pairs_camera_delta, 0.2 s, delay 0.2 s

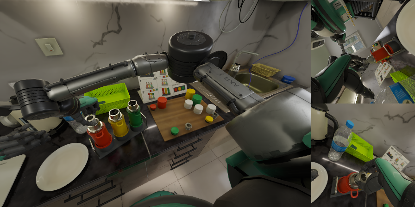R -263 62 412, 1 72 70, -17 -69 71, 24, tips 15 28 124, 23 66 125, 6 67 125, -10 43 55, -22 42 51. L -420 101 361, 37 -45 81, -92 -26 28, 96, tips 15 12 123, 22 -105 124, 4 -106 125, -13 -107 121, -28 -105 102. Base. Head -23 40. Camera 552, 1 -74 -67

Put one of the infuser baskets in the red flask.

R: position x=+0 y=+5 z=+5 grip=-15 thumb thumb_x=+0 thumb_y=+8 thumb_z=-2 index index_x=-1 index_y=-4 index_z=-1 middle middle_x=+0 middle_y=-6 middle_z=-2 ring ring_x=+0 ring_y=+0 ring_z=+0 little little_x=+1 little_y=-1 little_z=+1 | L: position x=+0 y=+0 z=+0 thumb thumb_x=+0 thumb_y=+1 thumb_z=+0 index index_x=+0 index_y=+0 index_z=+0 middle middle_x=+0 middle_y=+0 middle_z=+0 little little_x=+0 little_y=+0 little_z=+0 | base forward=+0 left=+0 turn_left=+0.0
